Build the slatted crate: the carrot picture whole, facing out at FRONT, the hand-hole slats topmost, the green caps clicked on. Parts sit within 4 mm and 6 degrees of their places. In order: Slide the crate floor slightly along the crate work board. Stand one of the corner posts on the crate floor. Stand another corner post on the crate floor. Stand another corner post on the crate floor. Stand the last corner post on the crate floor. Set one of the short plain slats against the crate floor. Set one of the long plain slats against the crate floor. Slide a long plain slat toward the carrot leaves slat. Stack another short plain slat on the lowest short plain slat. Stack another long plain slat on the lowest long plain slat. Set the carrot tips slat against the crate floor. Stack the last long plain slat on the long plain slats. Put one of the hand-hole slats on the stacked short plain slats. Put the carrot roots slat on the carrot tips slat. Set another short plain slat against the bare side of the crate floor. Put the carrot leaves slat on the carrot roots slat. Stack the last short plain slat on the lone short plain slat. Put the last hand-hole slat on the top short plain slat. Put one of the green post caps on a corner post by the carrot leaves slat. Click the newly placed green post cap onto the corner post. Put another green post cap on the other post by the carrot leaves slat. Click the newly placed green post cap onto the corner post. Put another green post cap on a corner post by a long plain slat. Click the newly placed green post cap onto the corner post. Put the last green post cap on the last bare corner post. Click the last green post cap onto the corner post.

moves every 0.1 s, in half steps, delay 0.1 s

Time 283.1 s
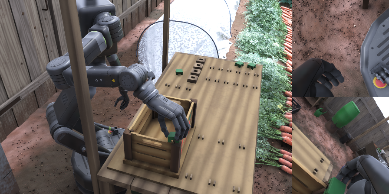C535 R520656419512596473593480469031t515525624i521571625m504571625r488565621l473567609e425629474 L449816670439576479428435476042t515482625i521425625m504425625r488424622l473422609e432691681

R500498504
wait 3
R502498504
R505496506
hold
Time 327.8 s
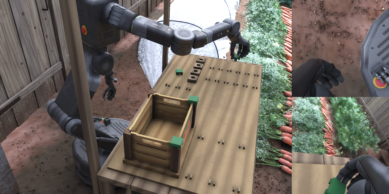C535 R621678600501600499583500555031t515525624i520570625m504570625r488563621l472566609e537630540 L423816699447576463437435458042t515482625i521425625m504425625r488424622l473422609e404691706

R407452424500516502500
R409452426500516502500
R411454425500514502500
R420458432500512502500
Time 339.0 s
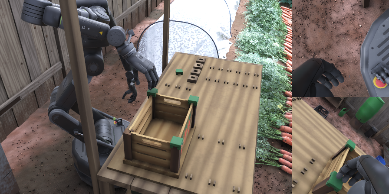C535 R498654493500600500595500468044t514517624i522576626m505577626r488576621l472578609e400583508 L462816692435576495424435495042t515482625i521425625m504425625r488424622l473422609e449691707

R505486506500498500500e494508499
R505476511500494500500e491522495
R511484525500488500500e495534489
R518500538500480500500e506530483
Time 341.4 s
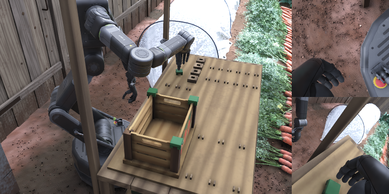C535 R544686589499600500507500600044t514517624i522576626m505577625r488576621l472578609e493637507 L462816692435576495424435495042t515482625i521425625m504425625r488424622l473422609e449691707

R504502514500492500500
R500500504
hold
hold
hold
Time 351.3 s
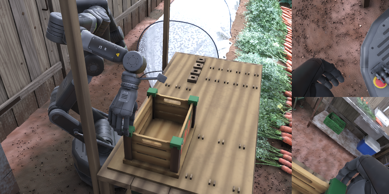C535 R483660432499600500463500407031t515524624i521569626m504570625r488563621l472565609e425594493 L462816692435576495424435495042t515482625i521425625m504425625r488424622l473422609e449691707

hold
Rt501509498i500493498m500497499
Rt500501500i500500501m500499500
Rt500499500i500501500m500501500r500501500l500501500
Rt500499500i500502500m500502500r500502500l500502500
Rt500498500i500502499m500502500r500503500l500503500
Rt500498500i500503500m500503500r500504500l500504500
Rt500495500i500506500m500504500r500510500l500509500
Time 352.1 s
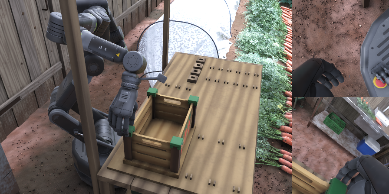C535 R483660432499600500463500407036t515521624i521572626m504572625r488565621l472567609e425594492 L462816692435576495424435495042t515482625i521425625m504425625r488424622l473422609e449691707

Rt500497500i500504500r500511500l500511500
hold
hold
R502492502
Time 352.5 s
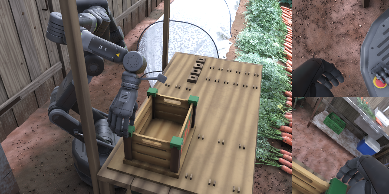C535 R483660432499600500464500407044t514518624i521576626m504576625r488576621l472578609e425594492 L462816692435576495424435495042t515482625i521425625m504425625r488424622l473422609e449691707

R502482502
R503476506
R503478512
R508484519
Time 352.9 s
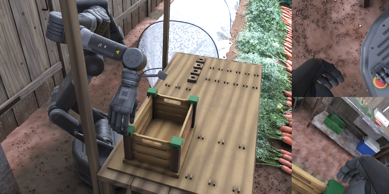C535 R483657432499600500463500407044t514517624i521576626m504576625r488577621l472579609e424594493 L462816692435576495424435495042t515482625i521425625m504425625r488424622l473422609e449691707

R513492529500500498500
R513500531
R511502525
R508508517
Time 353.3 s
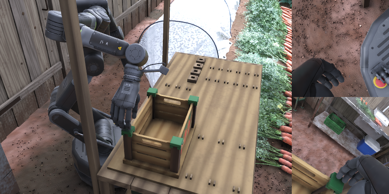C535 R485656437500600500463500407044t514517624i521576626m504576625r488577621l472579609e424593493 L462816692435576495424435495042t515482625i521425625m504425625r488424622l473422609e449691707

R507516511
R505520508
R507528509504498502500i499500500
R507532509506498501500
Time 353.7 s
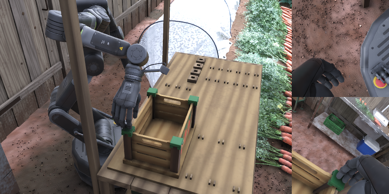C535 R486657439500600498463498407044t514517624i522577625m504576625r488577621l472579609e424593493 L462816692436576494424435495042t515482625i521425625m504425625r488424622l473422609e449691707

R507536509i499499500
R507536507
R507536505510498501500
R506530503i499497501
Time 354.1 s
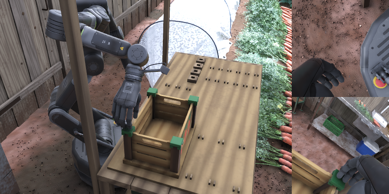C535 R486658439500600496463497407045t515517624i521578625m504577624r488577621l472579609e424593493 L462816692436576494424435495042t515482625i521425625m504425625r488424622l473422609e449691707

R504518502510500501500m500499502
R502508500508500499500
R502498498506500499500
R502488500m501500501
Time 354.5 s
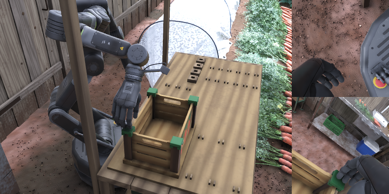C535 R486657439500600498463498407043t515517624i521576626m504576625r488577621l472579609e424593493 L462816692435576495424435495042t515482625i521425625m504425625r488424622l473422609e449691707

R502480502e494504501
R500478504i501501500
Rm500500499
R500494502
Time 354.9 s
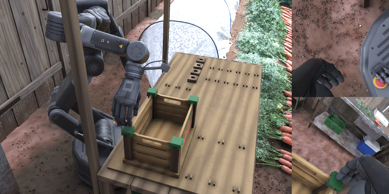C535 R486654439500600500464500407043t515517624i521575626m504576626r488577621l472579609e423593493 L462816692435576495424435495042t515482625i521425625m504425625r488424622l473422609e449691708

hold
hold
hold
R502480504
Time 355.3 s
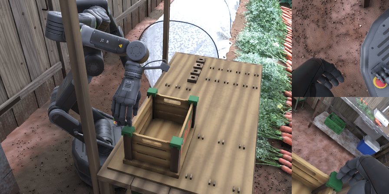C535 R486654439500600500463500407043t515517624i521576626m504576625r488577621l472579609e423593493 L462816692435576495424435495042t515482625i521425625m504425625r488424622l473422609e449691708

R500462504
R497442510
R493430523t500497500i500503500m500503500r500503500l500502500
R483436546t500492500i500508500m500509500r500508500l500508500
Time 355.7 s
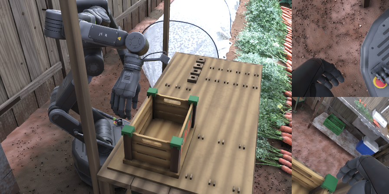C535 R485645440500600500463500407044t515517624i521576626m504576625r488577621l472579609e422591494 L462816692435576495424435495042t515482625i521425625m504425625r488424622l473422609e449691708

R472452570t500487500i500513500m500514500r500513500l501510500
R460464591t501483500i500516500m500516500r500516500l501512498
R455472604i500512499m500512500r500512500l501508498
R459478597l500507497
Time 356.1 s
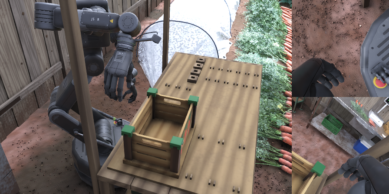C535 R478635456500600499463499407075t515502624i521592626m504592625r488592622l473592608e413586500 L462816692435576495424435495042t515482625i521425625m504425625r488424622l473422609e449691708

R465484582
R476490559t500499500
R486492540
R494496521
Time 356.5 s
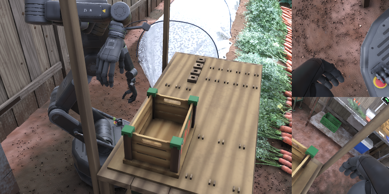C535 R471632471500600499464499407083t515497624i521596625m504596625r488596622l472597606e403584506 L462816692435576495424435495042t515482625i521425625m504425625r488424622l473422609e449691708

hold
hold
hold
hold
R502496504
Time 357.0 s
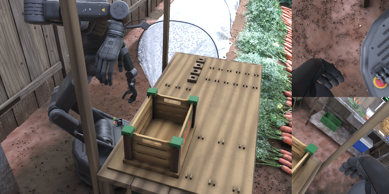C535 R470632473500600500464500407083t515497624i521596625m504596625r488596622l472597606e402583507 L462816692435576495424435495042t515482625i521425625m504425625r488424622l473422609e449691708

hold
hold
hold
hold
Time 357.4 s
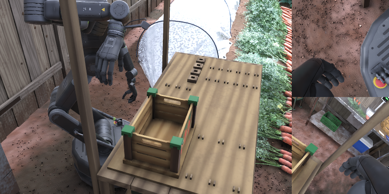C535 R470632473500600500464500407083t515497624i521596625m504596625r488596622l472597606e402583507 L462816692435576495424435495042t515482625i521425625m504425625r488424622l473422609e449691708

hold
hold
hold
hold
